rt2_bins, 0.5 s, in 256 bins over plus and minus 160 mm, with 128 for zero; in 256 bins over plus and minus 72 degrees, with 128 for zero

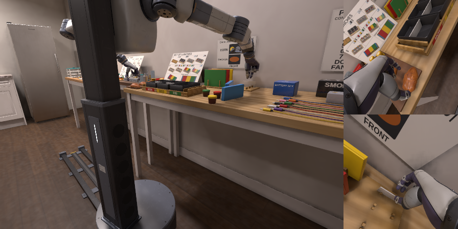R 765 -390 940, 1 0 -100, 99 -15 1, 16, tips 15 31 124, 24 62 125, 6 62 125, -10 40 66, -21 40 59. L 422 384 934, -1 1 -100, -73 68 1, 45, tips 15 -6 124, 15 -88 125, 6 -44 74, -10 -40 66, -21 -39 60. Base. Camera -541 -670 1069, 77 56 -30, 58 -82 -4

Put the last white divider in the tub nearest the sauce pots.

0 127 128 114 128 128 127 212 128 128 128 128 128 128 128 128 128 128 128 128 128 128 128 128 128 128 128 128 128 135 128 128 128 128 128 128 128 128 128 128 128 128 128 128 128 128 128 128
